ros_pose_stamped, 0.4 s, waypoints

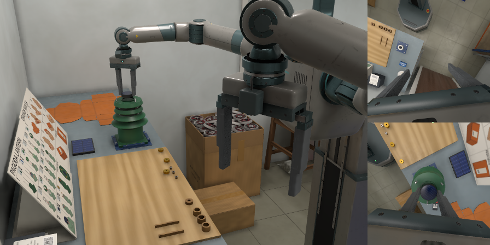R 564 -685 245, 0 0 -100, 85 -53 0, 54. L 478 477 438, 0 0 -100, -54 84 0, 128. Base. Camera 748 1001 770, -24 -90 -38, -96 26 -2
right_pose: {position: {x: 0.5645, y: -0.6850, z: 0.2447}, orientation: {x: 0.874, y: 0.485, z: -0.002, w: 0.001}}
right_gripper: {position: 0.0540}
left_pose: {position: {x: 0.4780, y: 0.4766, z: 0.4381}, orientation: {x: -0.284, y: 0.959, z: -0.001, w: 0.002}}
left_gripper: {position: 0.1280}
base: {forward: 0.0000, left: 0.0000, turn_left: 0.000}

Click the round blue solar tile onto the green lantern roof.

right_pose: {position: {x: 0.5643, y: -0.6838, z: 0.2429}, orientation: {x: 0.875, y: 0.485, z: -0.002, w: 0.002}}
right_gripper: {position: 0.0441}
left_pose: {position: {x: 0.4781, y: 0.4766, z: 0.4381}, orientation: {x: -0.284, y: 0.959, z: -0.001, w: 0.002}}
